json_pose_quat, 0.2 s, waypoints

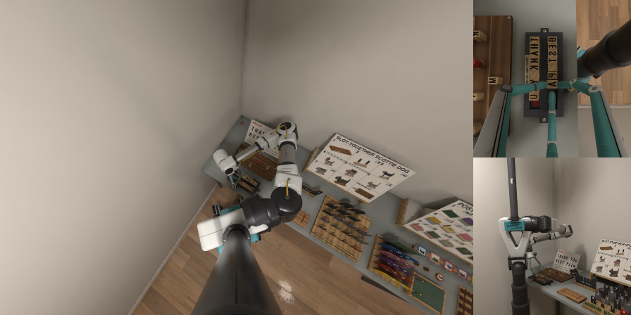R 276 -104 55, -26 -22 -94, -19 97 -18, 20, tips 0 -19 199, 16 10 199, -10 6 197. Base. Camera 30 -24 1144, 34 -11 -93, -31 -95 0
{"arm": {"position": [0.276, -0.104, 0.055], "rotation": [0.143, 0.084, -0.981, 0.101], "gripper": 0.020, "thumb": [0.000, -0.019, 0.199], "index": [0.016, 0.010, 0.199], "middle": [-0.010, 0.006, 0.197]}, "base": [0.000, 0.000, 0.000]}

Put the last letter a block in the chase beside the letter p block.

{"arm": {"position": [0.276, -0.104, 0.045], "rotation": [0.143, 0.088, -0.981, 0.101], "gripper": 0.005, "thumb": [0.000, -0.015, 0.198], "index": [0.012, 0.004, 0.197], "middle": [-0.011, 0.005, 0.197]}}
